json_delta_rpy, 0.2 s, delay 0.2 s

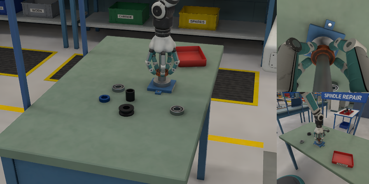R 572 -134 76, 0 0 -100, -86 52 0, 50, tips 0 -33 147, 32 -10 147, 19 27 147, -20 27 147, -31 -10 147. Base. Camera 91 1225 724, 35 -81 -46, -92 -39 -2

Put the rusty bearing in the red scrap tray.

{"arm": {"position": {"x": 0.5, "y": -0.2, "z": 4.5}, "grip": 0.19, "thumb": {"thumb_x": 0.0, "thumb_y": 23.4, "thumb_z": -14.8}, "index": {"index_x": -29.8, "index_y": 9.5, "index_z": -23.0}, "middle": {"middle_x": -19.0, "middle_y": -26.0, "middle_z": -23.4}, "ring": {"ring_x": 18.7, "ring_y": -24.8, "ring_z": -23.7}, "little": {"little_x": 30.5, "little_y": 9.5, "little_z": -23.1}}}
